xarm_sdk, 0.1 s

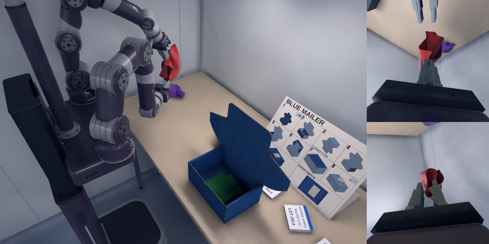R 417 102 257, 73 68 -5, -68 73 0, 24. L 461 160 364, 41 15 -90, -48 87 -7, 2. Base. Camera -64 -870 951, 38 65 -66, 85 -53 -3
right.set_servo_cartesian([417.5, 102.3, 256.9, 175.7, 86.9, -141.2])
right.set_gripper_position(216)
left.set_servo_cartesian([460.5, 160.4, 364.4, -175.6, 25.4, -149.3])
left.set_gripper_position(19)
base.move(0.0, 0.0, 0.0)

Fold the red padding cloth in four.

right.set_servo_cartesian([422.3, 106.8, 257.9, 176.7, 86.9, -141.2])
left.set_servo_cartesian([462.3, 159.8, 364.3, -175.5, 25.6, -149.2])
left.set_gripper_position(0)
